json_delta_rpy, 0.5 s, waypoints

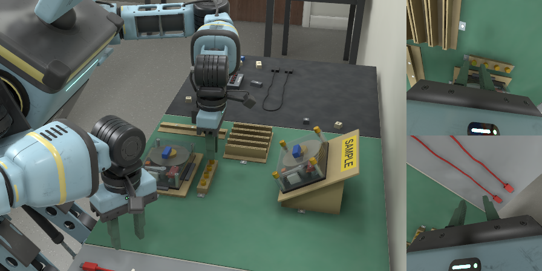R 390 -318 72, 0 0 -100, -65 -76 0, 39. L 469 40 51, 1 0 -100, 1 -100 0, 23. Base. Camera 715 -1060 765, -20 83 -51, 97 23 0

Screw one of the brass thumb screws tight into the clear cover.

{"right": {"position": {"x": 0.0, "y": 0.0, "z": -0.1}}, "left": {"position": {"x": -0.1, "y": 0.1, "z": -21.4}, "rotation": {"roll": 0.0, "pitch": 0.1, "yaw": -0.1}}}
